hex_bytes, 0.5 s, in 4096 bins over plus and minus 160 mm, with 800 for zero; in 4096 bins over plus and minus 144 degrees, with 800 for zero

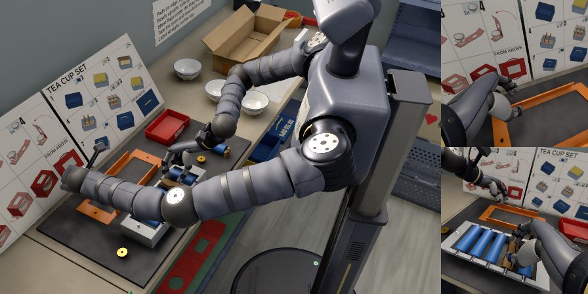R -109 958 905, -24 86 -44, -88 0 48, 25, tips 15 27 124, 24 67 125, 6 66 125, -10 41 66, -21 39 60. L -366 989 904, 24 87 44, 88 0 -48, 30, tips 15 -24 124, 24 -70 125, 6 -69 125, -10 -40 66, -21 -39 60. Base. Camera 1055, 2 68 74, 100 -3 0

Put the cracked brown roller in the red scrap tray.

80080080080080080044B80A6147F679C9EC7E97FE6DF586800800800800800800800800800800800800AFF800800800800800800800800800800800800800800800800800800
